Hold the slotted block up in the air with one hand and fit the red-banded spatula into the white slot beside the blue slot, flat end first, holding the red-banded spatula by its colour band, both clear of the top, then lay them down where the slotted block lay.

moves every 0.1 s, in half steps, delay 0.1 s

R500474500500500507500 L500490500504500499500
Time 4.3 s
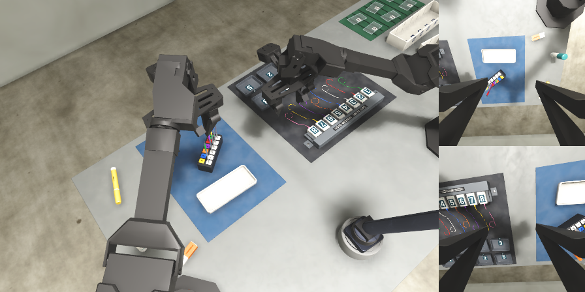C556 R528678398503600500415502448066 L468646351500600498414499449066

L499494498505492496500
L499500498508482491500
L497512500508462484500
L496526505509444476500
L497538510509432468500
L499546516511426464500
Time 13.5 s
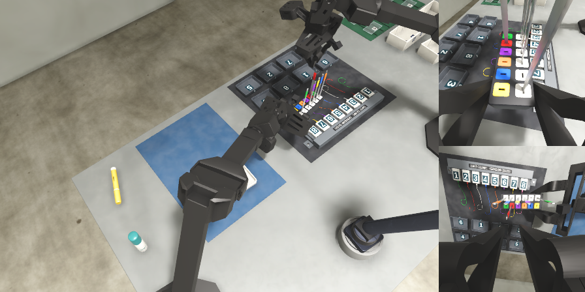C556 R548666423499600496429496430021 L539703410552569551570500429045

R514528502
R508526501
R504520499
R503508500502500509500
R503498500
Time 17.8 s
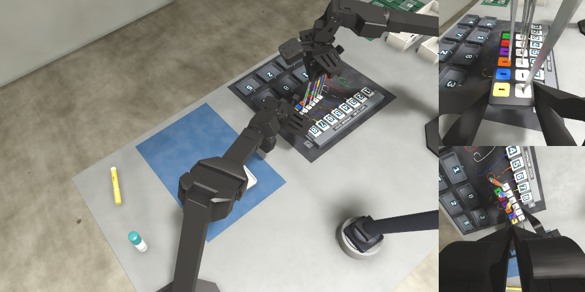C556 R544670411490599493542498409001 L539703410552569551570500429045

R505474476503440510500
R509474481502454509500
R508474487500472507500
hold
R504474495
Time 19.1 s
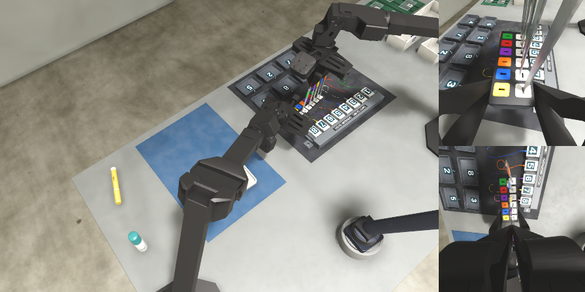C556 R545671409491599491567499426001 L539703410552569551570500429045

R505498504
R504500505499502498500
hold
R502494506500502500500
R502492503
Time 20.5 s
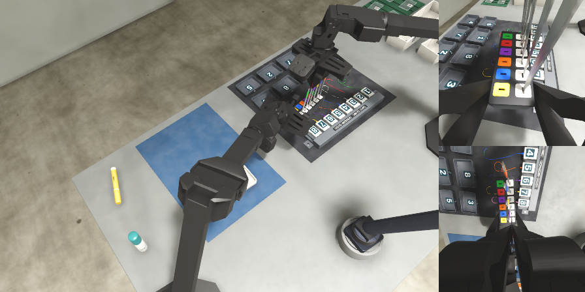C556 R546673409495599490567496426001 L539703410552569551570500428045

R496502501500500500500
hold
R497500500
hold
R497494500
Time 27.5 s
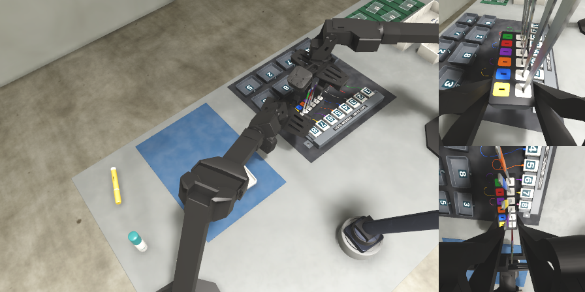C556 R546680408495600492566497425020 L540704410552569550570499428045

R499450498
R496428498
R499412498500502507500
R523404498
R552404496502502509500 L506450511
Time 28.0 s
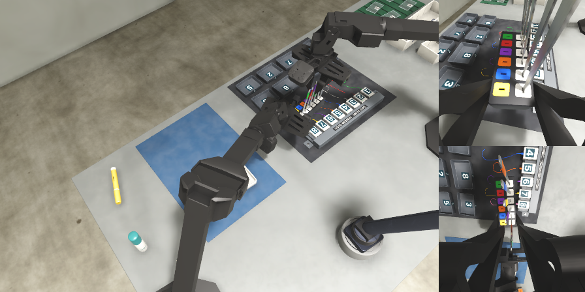C556 R546673408496600492566496425020 L540704410552569550570499428045

R577410493 L491454504509496496500
R591422492501500512500 L469458495509492496500
R590444494 L439460485509486496500
R581458495 L414446481512480493500
R565464497 L397438482514476492500
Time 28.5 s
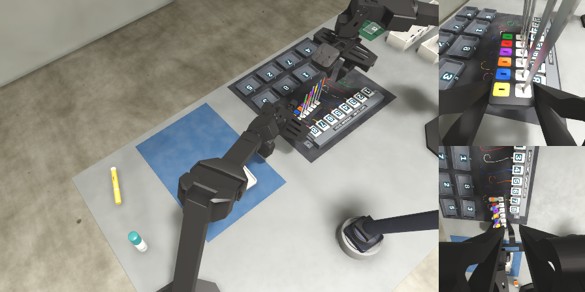C556 R560662407495600492567497425020 L535707407550570551572499430045

R549470496502500506500 L387440479514474492500
R532476499 L386446477512474493500
L388450473511474494500
L390452472511472494500
L390454472511472494500
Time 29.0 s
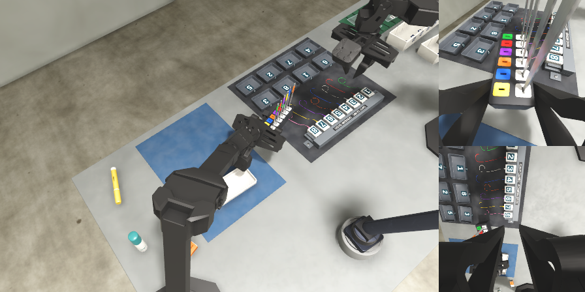C556 R567661406494600492566498425020 L514707400543569559581500442045

L390456472511474494500
L390458472511474494500
L389460470510474493500
L390462469510474493500
L389464468510474493500
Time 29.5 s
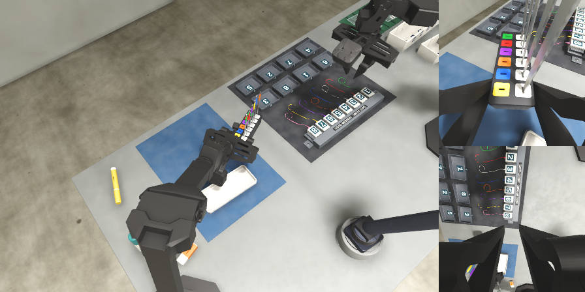C556 R567661406495600492566498425020 L492706393533568566589500455045

L392472468508474494500
L397494469505476494500
L410520472504478495500
L439534481504484495500
L464538492
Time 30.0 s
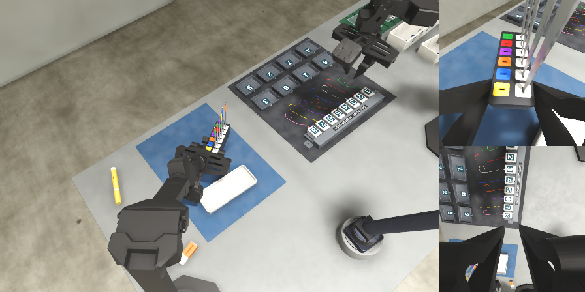C556 R568661406495600492566498425020 L472710385524567570595500468045

L487538499
L495526504504494495500
L498516507
L498510507
L499506506503498498500
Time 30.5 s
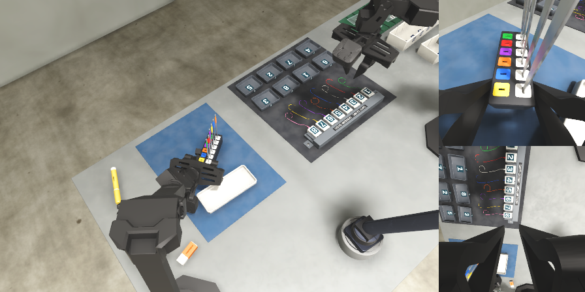C556 R568661406495600492566498425020 L469718384522567571596499471045

hold
hold
L500498503500500500521
L499494506501500502500
hold
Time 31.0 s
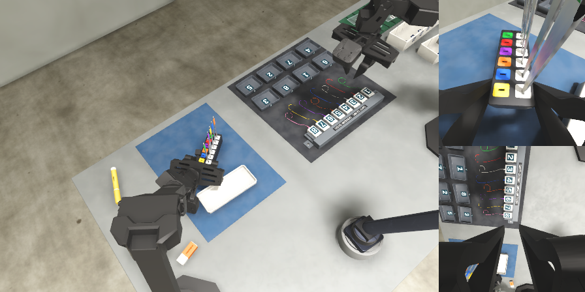C556 R568661406495600492566498425020 L469719385522566572596498472054

L499486506
L497474502504498499500
L494458495506498498500
L491440484
L487430475
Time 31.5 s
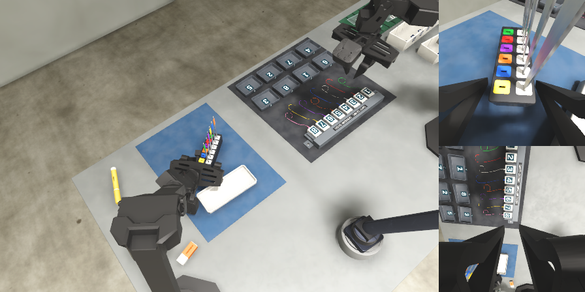C556 R568661406495600492566498425020 L469717383522567571596498473066

L484420465
L483416460507500502500
L485412459
L487414462
L489424466506504505500
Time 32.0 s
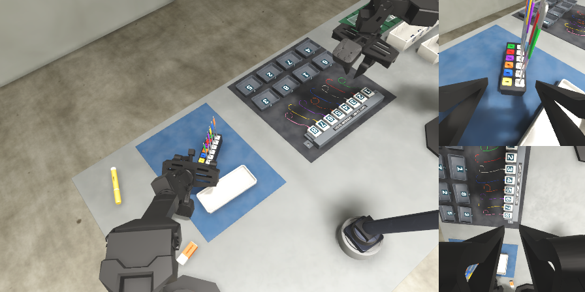C556 R568661406495600492566498425020 L466704376522565572597496474066

L489436471
L491450477
L491460484
L494470489
hold
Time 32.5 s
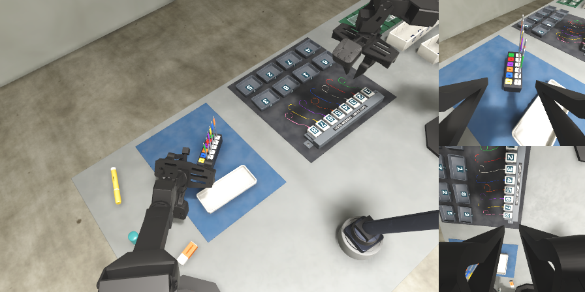C556 R568661406495600492566498425020 L465695371522565573596498473066

L496482498503500500500
hold
hold
hold
hold
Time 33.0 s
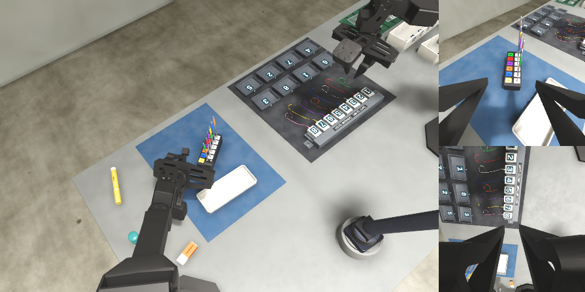C556 R568661406495600492566498425020 L465695370522566572596498472066

L496482505
hold
hold
hold
hold
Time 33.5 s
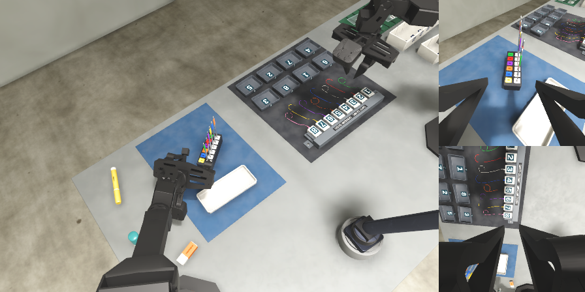C556 R568661406495600492566498425020 L465695370522566572596498472066

hold
hold
hold
hold
hold
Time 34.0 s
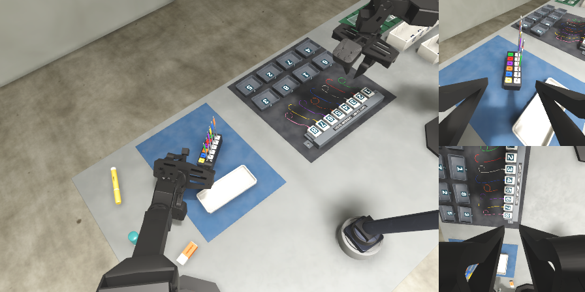C556 R568661406495600492566498425020 L465695370522566572596498472066

done
